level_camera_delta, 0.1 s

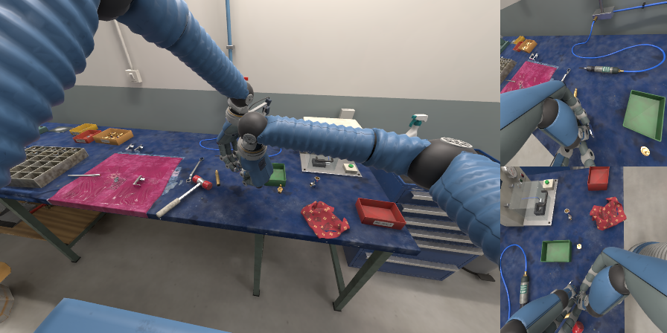R -27 461 610, -51 59 63, 63 75 -19, 2, tips 26 56 197, 29 96 200, 11 72 101, -19 69 90. L -30 470 660, 27 93 -26, 66 -37 -65, 3, tips 26 -63 195, 36 -91 199, 7 -92 199, -23 -94 194. Camera 641, 0 59 80, 100 0 0

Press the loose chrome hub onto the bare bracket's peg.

R499504501501500501499t503515495i502485495m500500500r500499500 L501499498499500500497t501478491i500519492m501509496r500503499
